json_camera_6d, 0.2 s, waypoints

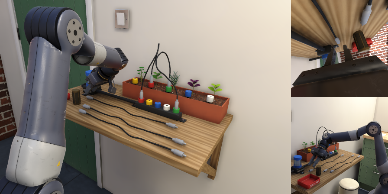R -244 -32 910, -61 49 62, -56 29 -78, 27. Base. Camera 1210, 4 -93 -37
{"arm": {"position": [-0.244, -0.032, 0.910], "rotation": [0.564, 0.820, -0.099, -0.559, 0.291, -0.776], "gripper": 0.027}, "base": [0.000, 0.000, 0.000]}

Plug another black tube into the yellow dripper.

{"arm": {"position": [-0.247, -0.010, 0.921], "rotation": [0.572, 0.814, -0.099, -0.555, 0.296, -0.778], "gripper": 0.027}, "base": [0.000, 0.000, 0.000]}
